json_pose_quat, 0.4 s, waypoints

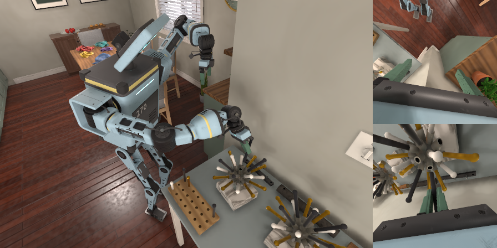R 664 -51 1051, 48 -10 -87, -61 68 -41, 11. L 340 290 1217, 0 0 -100, 0 100 0, 110. Base. Camera 678 -714 1742, -34 69 -64, 92 39 -6
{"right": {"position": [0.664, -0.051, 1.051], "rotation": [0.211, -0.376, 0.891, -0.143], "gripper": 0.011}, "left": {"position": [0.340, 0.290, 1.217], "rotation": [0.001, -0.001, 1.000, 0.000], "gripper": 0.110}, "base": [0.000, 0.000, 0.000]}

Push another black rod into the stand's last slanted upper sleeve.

{"right": {"position": [0.663, -0.054, 1.048], "gripper": 0.000}, "left": {"position": [0.340, 0.291, 1.216]}}
